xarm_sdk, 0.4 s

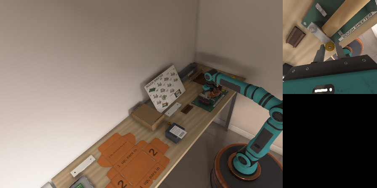R 454 -262 127, 0 0 -100, -77 -64 0, 34. Base. Camera 349 1047 1269, 39 -66 -64, -90 -41 -13
arm.set_servo_cartesian([454.4, -261.5, 126.8, -179.9, -0.1, -50.3])
arm.set_gripper_position(261)
base.move(0.0, 0.0, 0.0)

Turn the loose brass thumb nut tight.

arm.set_servo_cartesian([454.8, -261.2, 126.9, -180.0, 0.0, -84.6])
arm.set_gripper_position(183)
